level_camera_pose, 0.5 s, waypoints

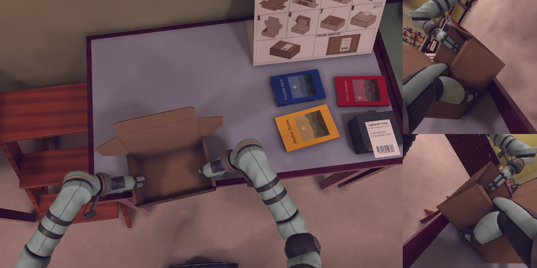R -6 1066 219, -11 99 13, -97 -8 -22, 3, tips 13 30 103, 18 46 105, 5 46 105. L -249 1058 180, 5 98 17, -98 8 -20, 15, tips 14 -41 102, 18 -68 105, 4 -68 105. Base. Camera 1084, -3 95 31, 100 3 0
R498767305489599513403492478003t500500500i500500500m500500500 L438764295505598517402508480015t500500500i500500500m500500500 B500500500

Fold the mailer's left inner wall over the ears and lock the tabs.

R499767305488598513403491477000t503529485i498480489m500489494 L439764295506598517402509481017t500501500m500499500 B499500500
